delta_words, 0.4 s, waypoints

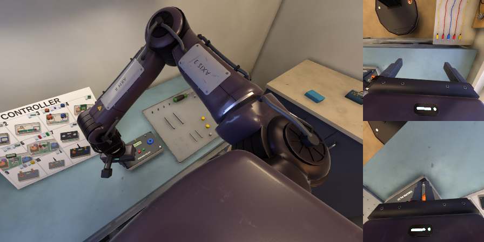R -229 588 234, 0 100 0, -99 0 -10, 8. L -396 418 -78, 0 100 0, -85 0 -53, 110. Base. Head -46 52. Camera 650, 0 78 62, 100 0 0

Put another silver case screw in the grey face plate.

R left 1 down 4 near 1 close 8 L right 0 B500500500
